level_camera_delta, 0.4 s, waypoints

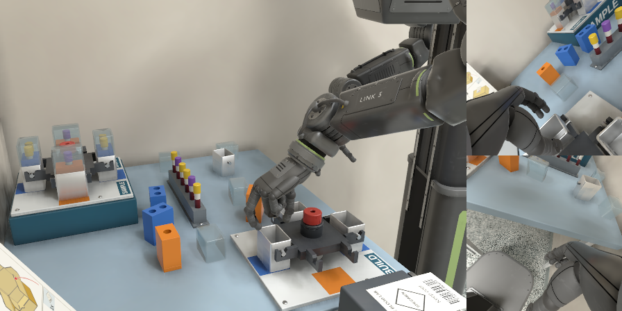R 272 449 1082, 38 90 -22, -92 39 0, 81, tips 13 -10 103, 18 89 104, 3 90 105, -11 90 102, -24 88 86. L 66 379 670, 0 100 1, 95 0 30, 42, tips 14 -11 105, 20 -66 105, 5 -66 105, -9 -36 47, -19 -35 43. Base. Camera 1287, 0 36 93, 100 0 0

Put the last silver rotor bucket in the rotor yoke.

R500500500500500500500t500500500 L477488602500539500532t499515500i499483500m500483500r500502505l501502506
